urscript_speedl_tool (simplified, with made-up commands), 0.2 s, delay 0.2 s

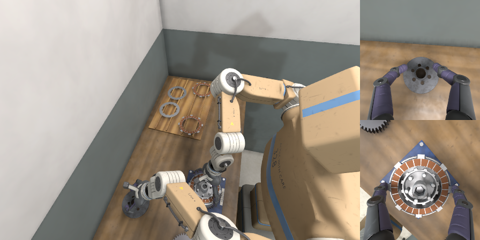R 62 832 281, -21 97 -13, -50 1 86, 126, tips 0 -77 145, 0 76 145. L -245 810 238, -64 77 9, 14 0 99, 54, tips 0 36 146, 0 -35 147. Base. Camera 896, -4 79 61, 100 5 0

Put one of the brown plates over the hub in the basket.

right: speedl(in_tool([-0.004, 0.003, 0.021, 0.00, 0.00, 0.00]), a=5)
right: rq_move(9)
right: set_thumb([0.000, 0.000, 0.000])
right: set_index([0.000, 0.000, 0.000])
left: speedl(in_tool([0.000, 0.000, 0.000, 0.00, 0.00, 0.00]), a=5)
left: rq_move(146)
left: set_thumb([0.000, 0.000, 0.000])
left: set_index([0.000, 0.000, 0.000])
set_base([0.000, 0.000, 0.00])
